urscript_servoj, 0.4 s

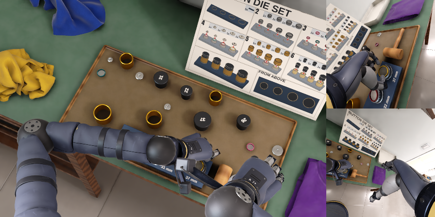R joints 128 19 -80 103 -87 100 -96, 433 5 396, 0 0 -100, 100 0 0, 96, tips 15 -12 123, 21 106 124, 4 106 125, -13 107 122, -28 104 102. L joints 56 52 -65 118 48 -67 39, 511 155 43, 0 0 -100, -91 42 0, 24, tips 17 -20 107, 17 -72 108, 6 -45 64, -10 -42 58, -22 -41 52. Torso joints 621. Camera 147 -38 1321, 31 27 -91, 65 -76 0
servoj([2.2273, 0.3258, -1.3970, 1.7919, -1.5213, 1.7416, -1.6706]) # right
rq_move(0) # right
set_thumb([0.015, -0.012, 0.123]) # right
set_index([0.021, 0.106, 0.124]) # right
set_middle([0.004, 0.106, 0.125]) # right
set_ring([-0.013, 0.107, 0.122]) # right
set_little([-0.028, 0.104, 0.102]) # right
servoj([0.9825, 0.9045, -1.1390, 2.0649, 0.8462, -1.1719, 0.6818]) # left
rq_move(191) # left
set_thumb([0.017, -0.020, 0.107]) # left
set_index([0.017, -0.072, 0.108]) # left
set_middle([0.006, -0.045, 0.064]) # left
set_ring([-0.010, -0.042, 0.058]) # left
set_little([-0.022, -0.041, 0.052]) # left
set_torso([0.621])

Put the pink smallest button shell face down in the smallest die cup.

servoj([1.0832, 0.7349, -1.1482, 1.7672, 1.0383, -1.0976, 0.3290]) # left
rq_move(182) # left
set_thumb([0.016, -0.017, 0.107]) # left
set_index([0.017, -0.076, 0.107]) # left
set_middle([0.006, -0.044, 0.074]) # left
set_ring([-0.010, -0.041, 0.063]) # left
set_little([-0.021, -0.038, 0.056]) # left
